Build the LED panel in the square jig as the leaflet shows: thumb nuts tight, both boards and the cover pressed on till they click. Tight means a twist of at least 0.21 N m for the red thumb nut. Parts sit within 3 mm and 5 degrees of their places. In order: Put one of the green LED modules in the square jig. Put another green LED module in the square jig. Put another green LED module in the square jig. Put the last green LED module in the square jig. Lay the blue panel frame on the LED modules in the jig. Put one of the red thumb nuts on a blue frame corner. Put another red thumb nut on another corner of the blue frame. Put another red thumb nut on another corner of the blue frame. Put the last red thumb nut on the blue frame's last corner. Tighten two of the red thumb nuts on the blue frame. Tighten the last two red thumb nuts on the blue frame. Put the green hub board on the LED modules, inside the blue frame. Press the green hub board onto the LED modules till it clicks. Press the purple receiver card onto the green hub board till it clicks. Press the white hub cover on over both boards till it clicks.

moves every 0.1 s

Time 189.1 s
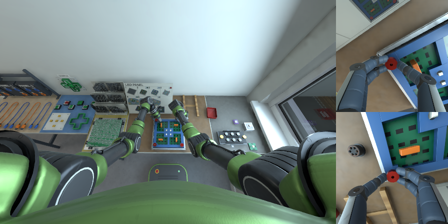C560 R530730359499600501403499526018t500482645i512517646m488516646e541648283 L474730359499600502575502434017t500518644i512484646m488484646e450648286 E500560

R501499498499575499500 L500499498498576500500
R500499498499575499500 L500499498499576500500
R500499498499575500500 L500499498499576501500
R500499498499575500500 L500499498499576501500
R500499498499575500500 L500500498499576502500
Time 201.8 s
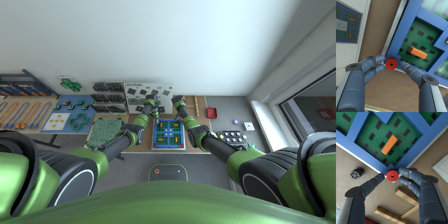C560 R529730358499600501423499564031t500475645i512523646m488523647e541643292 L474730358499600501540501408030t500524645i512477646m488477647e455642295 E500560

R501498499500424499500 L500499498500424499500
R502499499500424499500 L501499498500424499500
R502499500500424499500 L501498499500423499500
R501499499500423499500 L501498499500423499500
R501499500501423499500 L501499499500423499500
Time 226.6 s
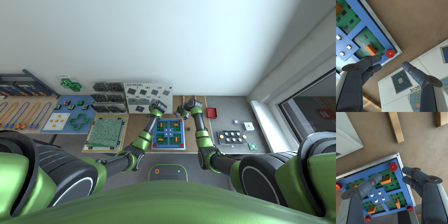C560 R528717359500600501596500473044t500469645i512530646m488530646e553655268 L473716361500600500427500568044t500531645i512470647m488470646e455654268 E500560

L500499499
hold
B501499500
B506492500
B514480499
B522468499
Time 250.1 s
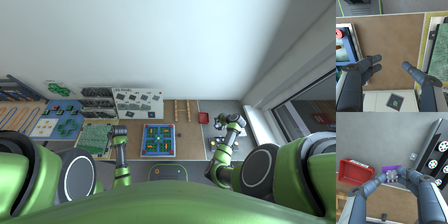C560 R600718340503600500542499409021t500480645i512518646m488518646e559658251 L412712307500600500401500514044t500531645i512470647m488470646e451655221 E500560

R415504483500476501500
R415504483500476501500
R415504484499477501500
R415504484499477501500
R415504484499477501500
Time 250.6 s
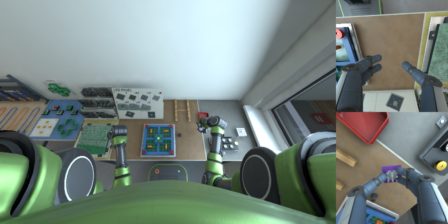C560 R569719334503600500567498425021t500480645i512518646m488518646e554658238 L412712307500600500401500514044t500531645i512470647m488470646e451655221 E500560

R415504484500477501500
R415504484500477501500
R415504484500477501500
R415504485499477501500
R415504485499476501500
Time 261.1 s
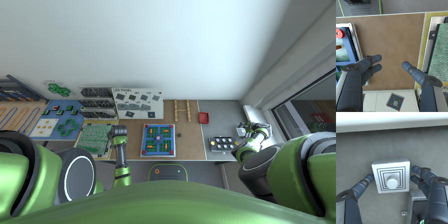C560 R660735333500600500503500400080t500452646i512550647m488548647e594645270 L412712307500600500401500514044t500531645i512470647m488470646e450655221 E500560

Rt500505500i500495500m500495500
Rt500505500i500495500m500495500
Rt500505500i500495500m500495500
Rt500505500i500495500m500495500
Rt500505500i500495500m500495500
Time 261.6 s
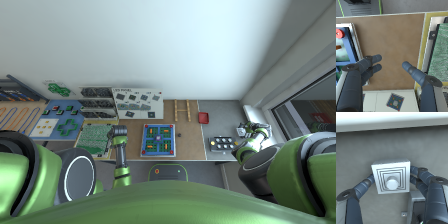C560 R660736333500600500503500400068t500458646i512543647m488542647e595645271 L412712307500600500401500514044t500531645i512470647m488470646e450655221 E500560

Rt500500499i500495500m500499500
Rt500499500i500495500
Rt500508499i500495499m500494499
Rt500526495i500484497m500482497
Rt500540487i500473494m500471493
Rt500542485i500468493m500467492
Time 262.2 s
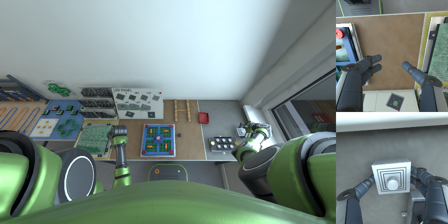C560 R660736332500600500503500400062t500461644i512541646m488541646e595645271 L412712307500600500401500514044t500531645i512470647m488470646e450655221 E500560

Rt500541485i500466492m500465491
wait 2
R499490499
R498480499
R496464499
R490452498500498500500
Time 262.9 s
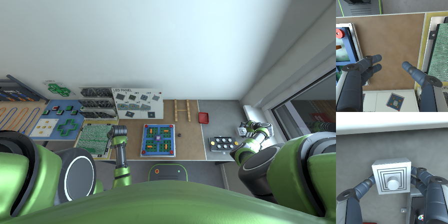C560 R659731332500600500503500400062t500462644i512541646m488541646e592647269 L412712307500600500401500514044t500531645i512470647m488470646e450655221 E500560

R472449497500494500500
R453456495500489500500
R433471493500484500500
R421485492500481500500
R413495492500479500500
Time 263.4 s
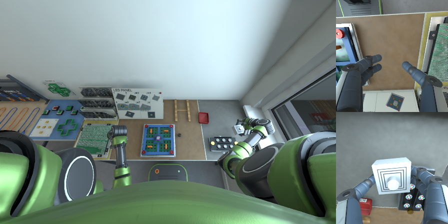C560 R641715331501600500518500402062t500462644i512541646m488541646e576654260 L412712307500600500401500514044t500531645i512470647m488470646e450655221 E500560

R411499492500478501500
R411501492499478501500
R411501492499478501500
R411502492500478500500
R411502492500478500500
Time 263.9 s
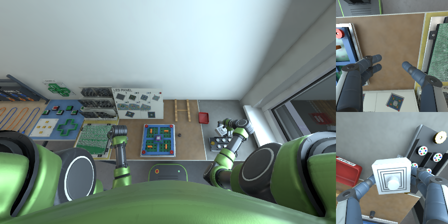C560 R605716329501600500547499412062t500462644i512541646m488541646e557658247 L412712307500600500401500514044t500531645i512470647m488470646e451655221 E500560

R412501492500478501500
R412501492500479501500
R412501492500479501500
R412502492500479501500
R412502492500478501500
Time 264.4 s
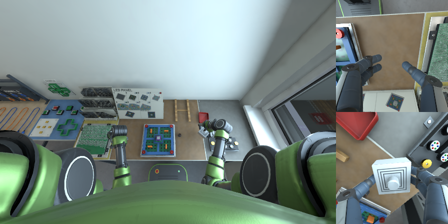C560 R569716326502600500571499430062t500462644i512541646m488541646e551657233 L412712307500600500401500514044t500531645i512470647m488470646e451655221 E500560

R412502492500478501500
R412501492500478501500
R411501492499478501500
R411501492499478501500
R411502493500479501500
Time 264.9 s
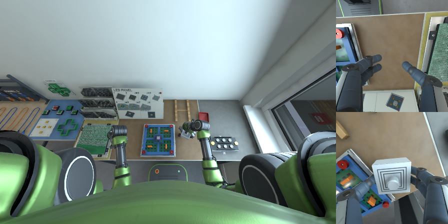C560 R533717323502600499590498456062t500462644i512541646m488541646e557657230 L412712307500600500401500514044t500531645i512470647m488470646e451655221 E500560

R411502493500479502500
R411502493500479502500
R414501493499479502500
R418501493499480501500
R428501494499483501500
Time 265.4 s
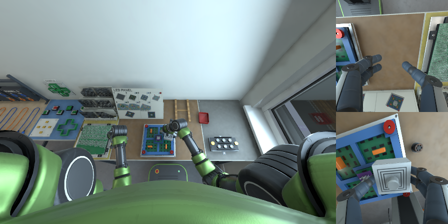C560 R498717320502600499599498484062t500462644i512541646m488541646e556658242 L412712307500600500401500514044t500531645i512470647m488470646e451655221 E500560

R440500495500485501500
R455500496500489501500
R469500497500492501500
R483500498
R492499499
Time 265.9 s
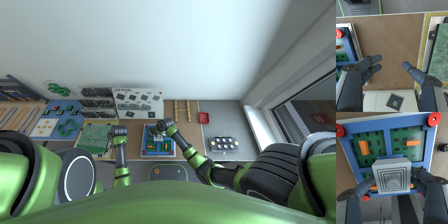C560 R480718319502600499600498499062t500462644i512541646m488541646e550658251 L412712307500600500401500514044t500531645i512470647m488470646e451655221 E500560

hold
R500499499500500501500
hold
hold
R502503498
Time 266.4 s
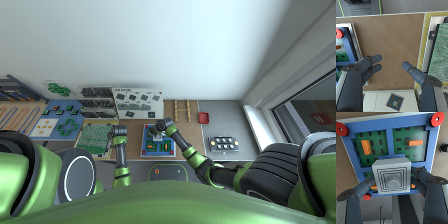C560 R479718319501600499600499500062t500462644i512541646m488541646e550658251 L412712307500600500401500514044t500531645i512470647m488470646e451655221 E500560

R502506497
R502511496
R502513497
R501514498
R501513499
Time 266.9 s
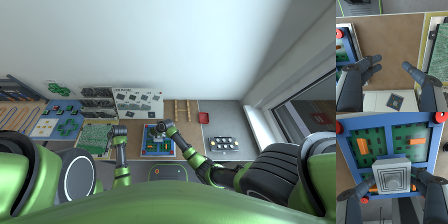C560 R480722318501600499600499499062t500462644i512541646m488541646e550658251 L412712307500600500401500514044t500531645i512470647m488470646e451655221 E500560

R500511499
R500508499
R500507499
R501508499
R501509499
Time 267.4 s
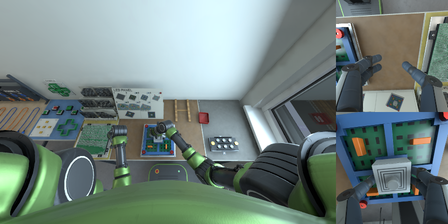C560 R480726318501600499600499499062t500462644i512541646m488541646e550658251 L412712307500600500401500514044t500531645i512470647m488470646e451655221 E500560

R501510499
R501511499
R501512499
R501513499
hold
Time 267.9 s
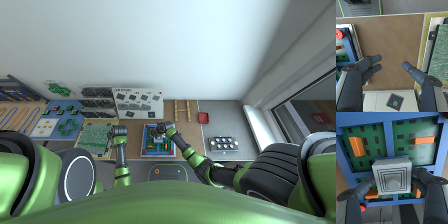C560 R479728319501600500600499499062t500462644i512541646m488541646e549658253 L412712308500600500401500514044t500531645i512470647m488470646e451655222 E500560

hold
hold
R502504500
R502498499
R501497499
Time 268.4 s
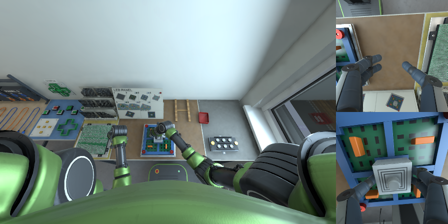C560 R480728319502600499600498500062t500463644i512542646m488542646e549658253 L412712308500600500401500514044t500531645i512470647m488470646e451655222 E500560

R501497499
hold
hold
hold
R501499499t500521496i500482498m500482498
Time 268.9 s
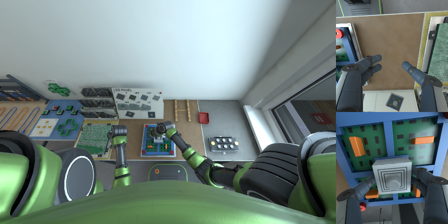C560 R480728318502600499600498500062t500463644i512542646m488542646e550658252 L412712307500600500401500514044t500531645i512470647m488470646e451655221 E500560

Rt500501500i500500501m500500501
Rt500499500i500501500m500501500
R501498499t500498500i500503500m500502500
R501492499t500497500i500503500m500503500
R502483499t500491500i500508500m500508500
R506469499500502500500t500484501i500510500m500511500
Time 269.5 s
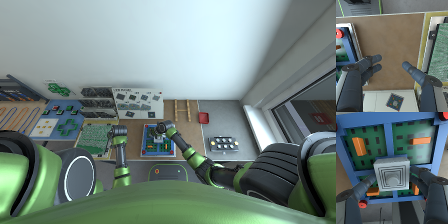C560 R480725318501600499600499499076t500455644i512548647m488548647e550658251 L412712307500600500401500514044t500531645i512470647m488470646e451655221 E500560

R515457498500504500500t500488501i500507500m500507500
R534457498500510500500
R554464497500515500500t500499500
R572477496500519500500
R581486496500522500500
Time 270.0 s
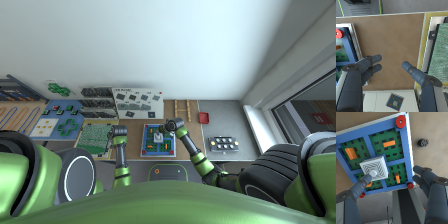C560 R495711318500600499599499485090t500446645i512553647m488553647e557658242 L412712307500600500401500514044t500531645i512470647m488470646e451655221 E500560

R585492495500523499500
R586495496501524499500
R586498496501524499500
R586500496501524499500
R586502496500524499500
